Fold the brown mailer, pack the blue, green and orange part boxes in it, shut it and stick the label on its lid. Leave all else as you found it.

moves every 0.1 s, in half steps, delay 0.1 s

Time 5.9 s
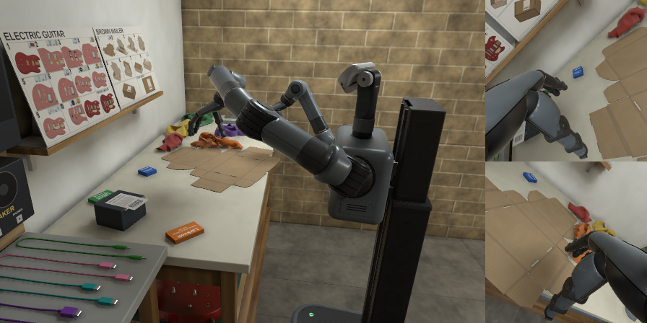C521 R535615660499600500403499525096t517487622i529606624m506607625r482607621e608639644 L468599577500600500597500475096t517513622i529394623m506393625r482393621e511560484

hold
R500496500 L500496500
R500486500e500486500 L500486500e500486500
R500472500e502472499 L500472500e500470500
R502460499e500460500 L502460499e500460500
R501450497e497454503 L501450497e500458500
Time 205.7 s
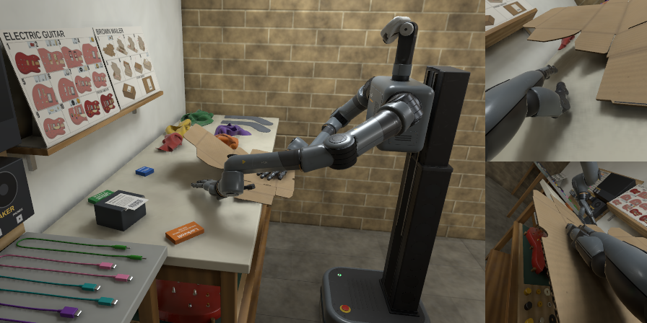C521 R536667615460589478447459426031t557604574i534646591m506657596r478647593e629616703 L475660548481595527554533422050t535419592i533357596m506347602r478355597e575589505

R487526505512502515500t501499500i499493509m500493508r501496505
R491524505513502506500m500493508r501496505
R493522505512504498500t501500500i499493509m500493509r501496505
Rt499500500
Rt500500501i499494508m500492509
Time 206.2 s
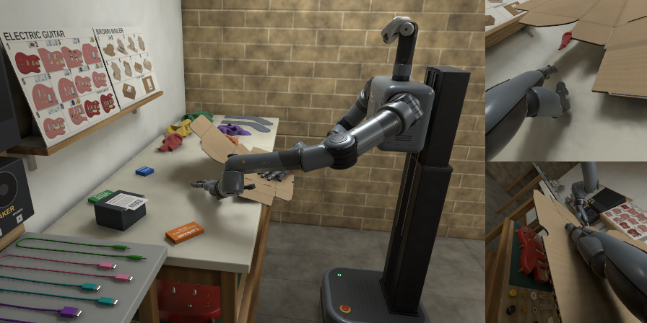C521 R534668615449584479453453425031t559603574i534645594m506655599r478645597e634621699 L475660548481595527554533422050t535419592i533357596m506347602r478355597e575589505

Rt501500500i499493508m500494507r500496504
Rt501500500i499492509
Rt499500500m500494507r500498502
Rt501499500i499492509m500494506 L493506498
Rt500499500i499493507r500499501
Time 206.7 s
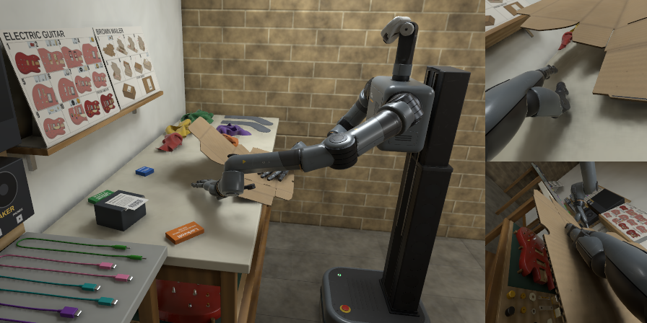C521 R534667615449583479454452425029t558603574i533644596m506653601r478643599e634621699 L475660548481595527554533422050t535419592i533357596m506347602r478355597e575589506

Rt499500500i499492508r500499500 L494506500
Ri499493506m500493507
Rt498501500i499492507r500500499
Rt498501500i499494505 L496504506500502500500
R494528508513504493500t499500500i499493506r500501500 L497504533500504500500e493494509
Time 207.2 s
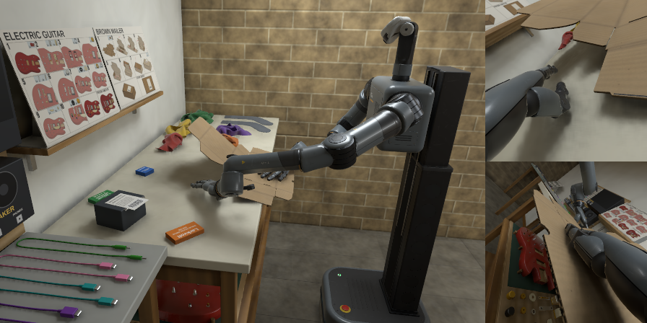C521 R534667615449583479454452425029t558603574i533643596m506653602r478642598e634621699 L475660548481595527554533422050t535419592i533357596m506347602r478355597e574590506

R494528506513504495500t499500500i499495503r500501500 L500504564500508500500e487492517
R494528506513504495500i499495504r500501499 L500502577500510500500
R492526507514504497500t499501500i500497502r500501499 L501502578500508500500
R492524507514504497500t500501500i499496503 L500502577503508501500
R494524506511504496500t499501500 L500500570508508504500
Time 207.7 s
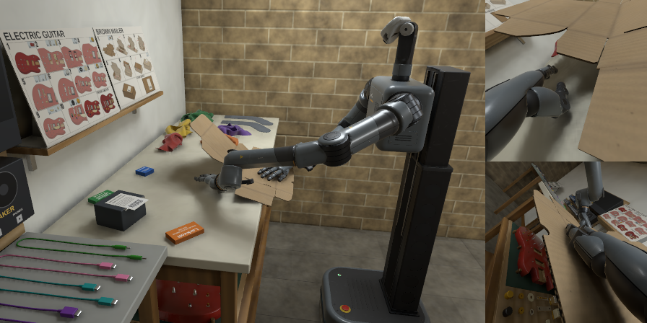C521 R533668615446582480455452425029t557603574i534645593m506654600r478645596e636623697 L475660566483594528548533419050t535419592i533357596m506347602r478355596e571590513

R494524506511504496500t501500500i499495504 L497496550515506507500
R494524506511504496500i499495505m500491509 L494492530524502513500
R498520507510504486500i499494506m500491510r500499501 L494492513521498512500
R504518505508504474500t502499501i499494507m500490510 L496492506513496506500
R508518506507504468500 L498492507510498505500
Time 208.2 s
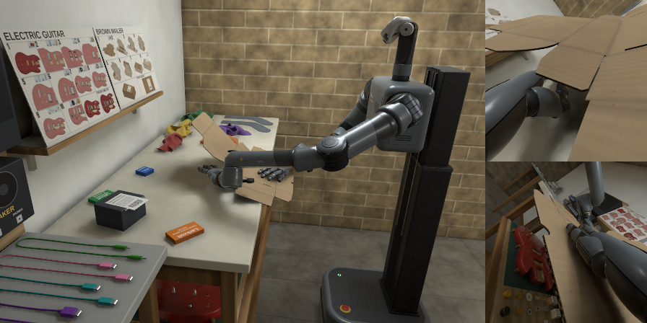C521 R534668615448583479454453425029t557604574i534644593m506654600r478645597e634621699 L475657577476587543542549424050t535419592i533357596m506347602r478355596e573596514

R509518507509502467500t502499501i499494508m500490510 L499494504508500506500
R511518507509502467500t499500500m500490511 L503492503508504504500t499501502
R513518506509502465500t499500500m500490511 L508490499505508502500t499502505
R513518506509502465500t502499500r500499502e437438520 L509490497503510501500t499501504e500494494
R513518506509500465500i499493508m500488513 L511492496503510501500t500500503e500494494
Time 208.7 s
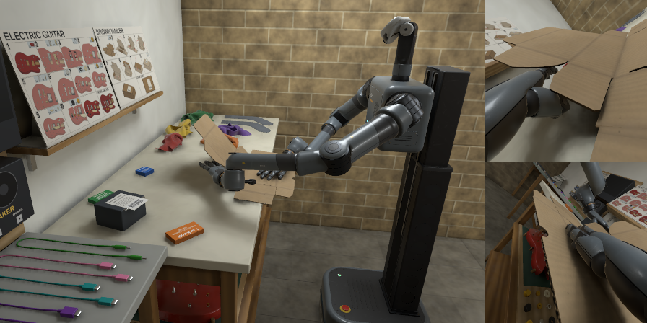C521 R537666614469592477444462426030t557603574i534644593m506655599r478645596e622608707 L477654578474583549538556426051t535420595i533357596m506347602r478355596e574597513

R515520505509500465500t502499500i499493509 L511492496503510501500e500494494
R515522505509500467500t501500500m500487514r500498502 L513490495502510499500t501499497e502496493
R512524504510500473500t499501500i499492509 L524472491497516497500t501499495e505484477
Ri499491510m500485516 L542454487492524496500t500499494i500499500e507468459
R508530506i499491510m500484516r501496505 L549450482483526495500t500499496
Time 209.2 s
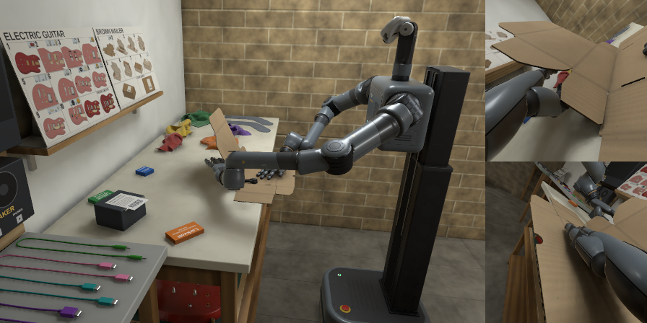C521 R539664614484595474439470427030t559603574i533644595m506656598r478647594e615599709 L483648576481583552528555421050t535419593i533357596m506347602r478355596e575593507

Rt500500499m500484516r501495505 L553458481478524493500
Rt499500500m500484516r501495505 L553468483476522494500t500500499
Ri499493508m500485515r501495505 L552476484475520494500i500499499
Ri499492508m500485515r500496503 L552484486473518495500t500502505
Ri499491509r501495504 L550494486471516496500t500500504e510454475
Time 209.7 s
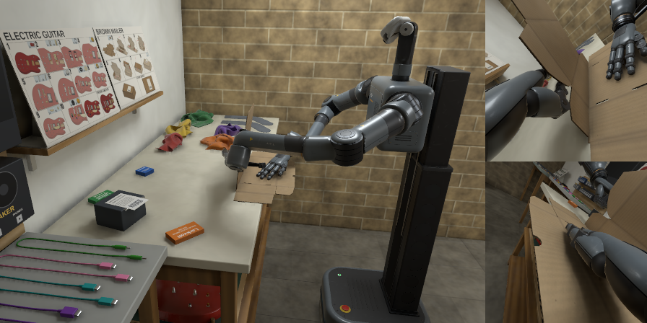C521 R539664614484595474439469427029t558603574i533642597m506654600r478645596e615599709 L498639571494593535512535407050t535418590i533356595m506347602r478355596e579580496

Ri499489510m500485515r500496502 L548516485469514496500t500498502e507460483
Ri499492508r500496503 L540536488471508496500t500498502
Ri499493507m500485514r500498500 L523558494480504497500t501500504
R509530507i499493506r500497501 L508568497487502498500t501505507i500500499
R510508505515504488500i499494506r500499500 L499548498t502509509
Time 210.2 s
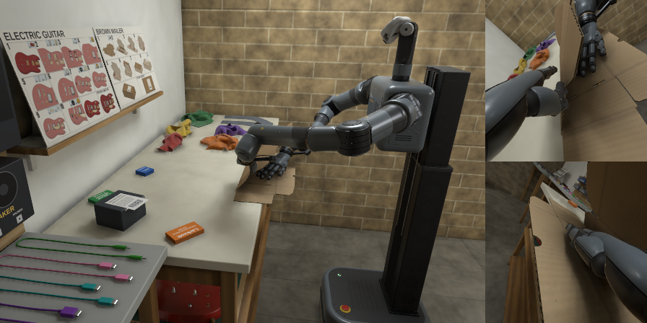C521 R539664614485595473439470427029t558603574i533643597m506655599r478646594e615599709 L509647567500599512505512401048t535416594i534356595m506347602r478355596e579577495

R514486503514510491500i499493507m500482516r500497503 L500520500t500505502i500499498
R521484499511518496500i499494506m500483515r500496504 Lt499500496i501496494
R521492494509524501500m500485512r500499503 L502504499t499497493
R521498494508528499500i500504496m500488510r500499503 Lt499496493i501496494
R521500494508532497500i501506494m500490508 Lt500498494i500499498
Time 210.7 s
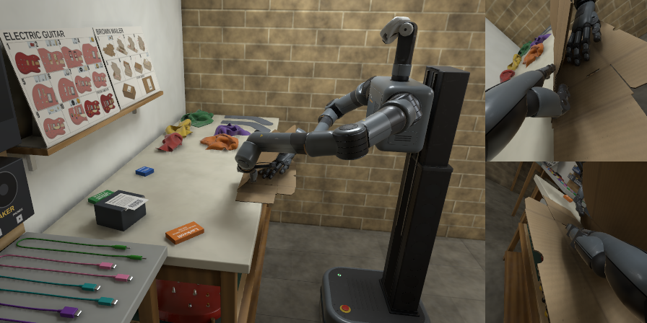C521 R543660613481596481428473435020t558603574i532636603m506645609r478643597e624608708 L509651567500599511505511401055t535420594i534350587m506347602r478355596e579578495

R521502494505532496500i501506494m500492506r500501500 Li500503504
R522506496505530496500m500494505r500502498 Li499508512
R518528498505524496500m500496504 Li499509513
R513548500504516494500m500496504 L500504500496500501500t500500502i499510513
R508544504m500495505 L505522502485500499500t499499502i499510512
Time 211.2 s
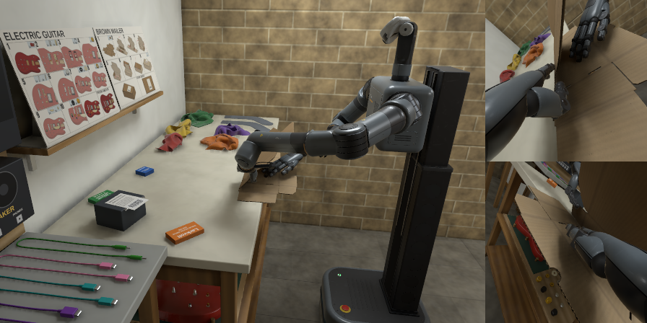C521 R548662611477597488415474454026t557603574i533642597m506649605r478644597e632619701 L509651567500599511505511401052t535419590i534353592m506347602r478354596e579577495

R501532504504504492500m500494506 L508540506474500499500t499496500i499511512
R498524505r500499501 L508558506476502498500t499496500
L510570503480504499500t500500502i499510512e486510520
Rm500491510 L511562500t501502501i499510512
Rm500490511 Li499509513
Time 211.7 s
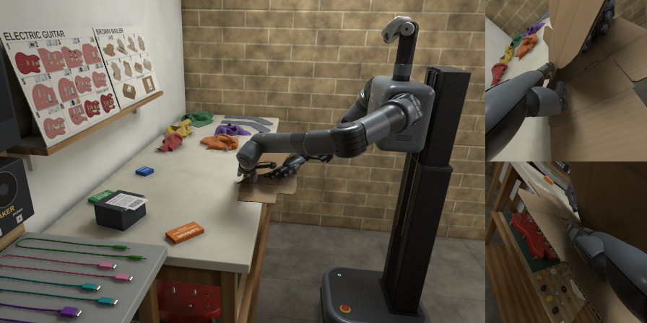C521 R549664611475596488415472456030t557603574i533644595m506654599r478645596e634620700 L509656567499600503508503400053t534417592i535347582m506346600r478354596e577578497

Ri500498502r500498503 Li499508513m500502503
Ri500498503 L510538505i499508513m500504505
Rm500489511 Li499508514m500507509
Ri500497503m500489512 Lt500500499i499508514m500511512
R496516506i500499501r500498503 Lt500500498m500512513
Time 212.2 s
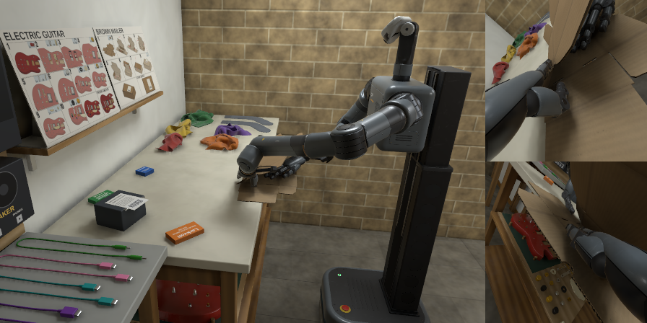C521 R549664611474596488415472456029t557603574i533644596m506654600r478645596e634621700 L509658567499600504509504400057t535418592i535345577m506344598r478354596e578578497

R501498508i500499501m500489512e474482511 Lm500508509
R503482514i500498502m500490511r500499502 L511534502t500500498m500509509r500499498
R505480543i500499501r500501499 L511534500m500508509
R510488575502502493500m500494505r500502497 Lm500509510
R512496591i500501499m500498501r500502497 Li499508514m500512513r500497496
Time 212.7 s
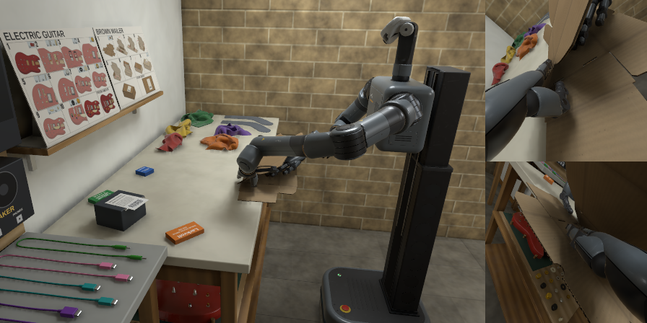C521 R550660617478597489414475456025t557603574i533642598m506647609r478644598e636614707 L509658568499600504508504400057t535418589i535345577m506344598r478356597e577578497

R510500594501504496500m500499500r500502497
R510502592m500499500r500501498
R511500590r500502497e539428543 Lr500498498
R511500590501502497500m500501499 Lt500500501
R509500590m500503497 Lr500500499
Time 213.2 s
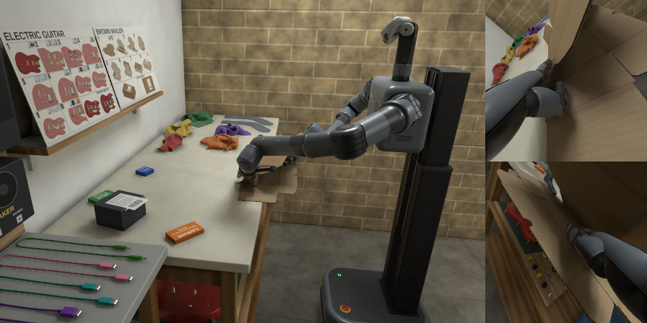C521 R554659642479597490413477457024t557603574i533643597m506645609r478642600e648595720 L509658568499600504508504400056t535418589i535346578m506345599r478353594e577579497

R509500590501502497500m500506495r500503497 Lr500502502
R507498591501504497500m500506494 Lr500503503
R502494589502508495500r500503497 Li499508514
R495492587503510490500r500502497
R479492578504510488500
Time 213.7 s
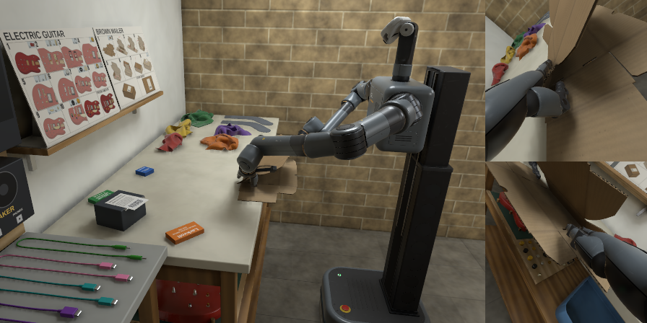C521 R557657666482598492410480461028t557603574i533643597m506652602r478645597e655576724 L509658568498600504508504400056t535418590i535346579m506345599r478356597e577578497

R465492563504510488500
R456506537505508490500r500501498
R456524514504506492500r500501498
R473538501r500502497
R489542500502500499500r500502497 L513534500
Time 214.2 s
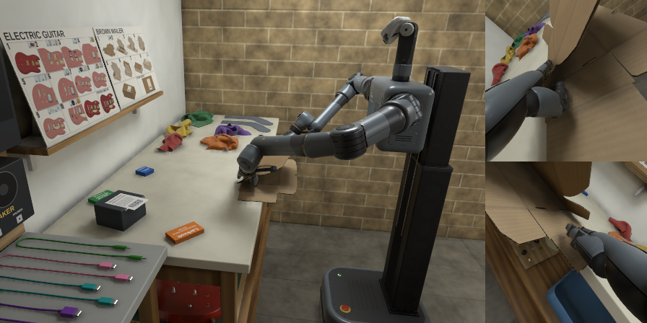C521 R548658677489599496406488467028t557603574i533643597m506654600r478643599e647575724 L509658568498600504507504400056t535418590i535346579m506345599r478356597e577578497

R501536502 L520530508482510496500
R503530501r500501499 L528528518486516497500i499508514
Rm500497504 L529526521490514497500i499508514
Rm500496505r500499500 L533532522490512497500i499509513m500505505
Ri500497504r500499501 L536540523486512497500i499509513m500501500
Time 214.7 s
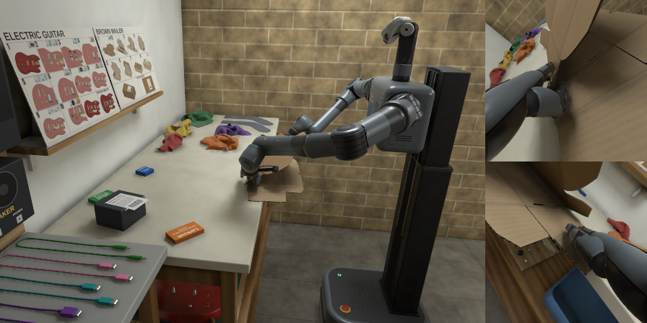C521 R547661678485599496407484468032t557603574i534645593m506657595r478647594e649579724 L513658570499600507504507400051t535418590i534349585m506351606r478356597e579579496

Ri499496505m500494507r500498501 L533546522m500497495
Rm500494508r500497502 L528544518t500501501m500494492
Rm500494508r500497502 Lt500502504i499509513m500493492
Ri499496505m500493509r500497502 Lt500501503i499509513m500497497
R505522496i499495505m500491510r500498501 Lt500502505i499508513m500501502
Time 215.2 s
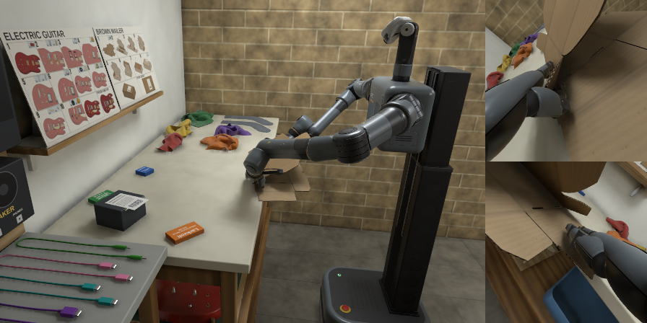C521 R547661678485599496406484468031t557603574i534644594m506657597r478646595e649580724 L517660573500600509503509400056t535418591i535347581m506343596r478356597e579581496

Rm500491511r500499499 L509530507m500503504
Ri499495505m500490511r500500498 Li499508513m500503503
Rm500489512r500500498 Lt499504506m500504505
Ri499495506m500490511r500501496 L507530508t499505507i499508513m500506507
Rm500489512 L494530508t499505508i499508513m500504506
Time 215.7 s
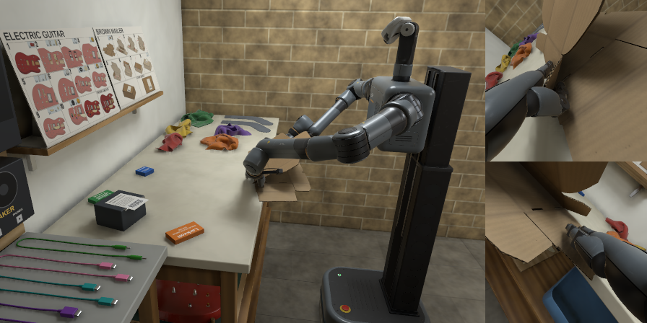C521 R547660678484599495406484469030t557603574i533643596m506656598r478645596e649580724 L517660573500600508502508400054t535418592i535348582m506346600r478356597e579581496

Rm500488513r500502495 L479528507
Rr500499501 L467526508e469498539
Rr500500502 L460526506t501502499i499509513m500496494
Rm500487514 L456526503t502504501i499509513m500495494
Rm500486514r500498504 L455526505t502504502
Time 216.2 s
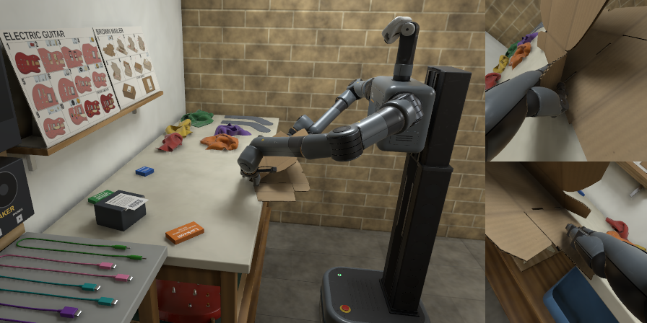C521 R547660678484599495407484468030t557603574i533643596m506656598r478647594e649580724 L511660574500600506499506400053t535418591i534351587m506346601r478356597e574582503

Rm500486514 L453524506t501504506i499509513m500496494
Rm500486514 L456524507t499502505i499510512m500500499
Rm500485514r500501499 L456524507t497499503i499510512m500503504
Rm500485514r500500499 L458524509
Rm500485515 L470524506
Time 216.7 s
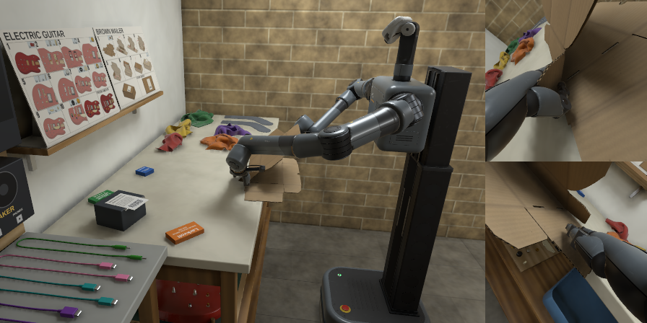C521 R547660678484599495407483468028t557603574i533642597m506654600r478646596e649580724 L501660576501600505498505400053t536419591i534354592m506344598r478356597e569585513

Rr500499501
Rm500485515 L492524503t501501503i499505506m500503503
Li499507508m500502502
Rm500484515 L494522500i499509510
L497510491i499510512m500504504
